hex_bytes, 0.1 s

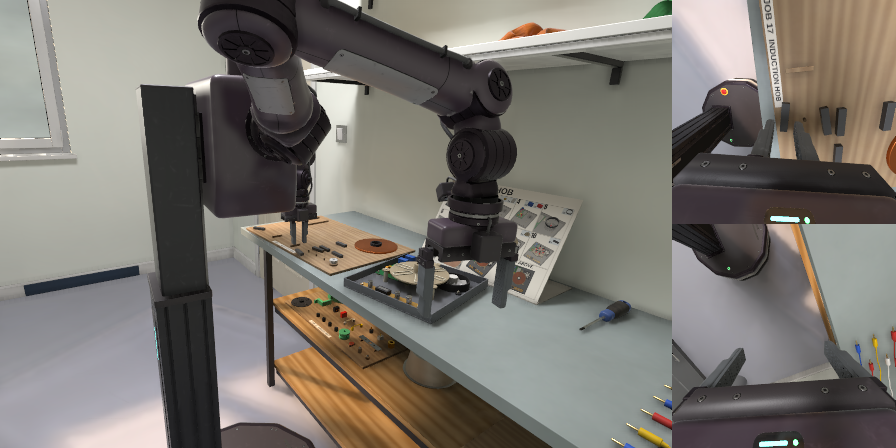R 187 253 503, 0 100 0, 97 0 26, 110. L -114 408 1242, 0 100 0, 89 0 45, 26. Base. Camera 466, 1 27 96, 100 -2 0

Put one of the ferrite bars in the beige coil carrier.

8008008008008008000008007FF8668038037E3C26800800800
